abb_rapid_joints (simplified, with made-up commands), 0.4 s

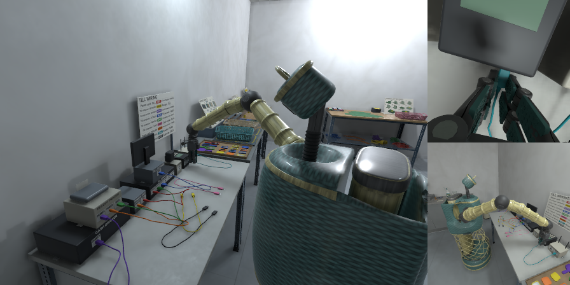R joints 124 23 14 71 -29 -58 -14, 910 -392 848, 0 0 -100, 34 -94 0, 14. Torso joints 521. Base. Camera -106 699 1474, 58 -76 -31, -79 -61 2
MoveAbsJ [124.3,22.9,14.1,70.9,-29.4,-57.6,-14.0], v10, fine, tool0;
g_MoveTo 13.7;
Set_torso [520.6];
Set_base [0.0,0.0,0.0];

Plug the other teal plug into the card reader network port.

MoveAbsJ [123.0,22.1,14.6,68.6,-29.0,-58.4,-14.2], v30, fine, tool0;
g_MoveTo 0.0;
Set_base [-0.1,0.0,0.0];
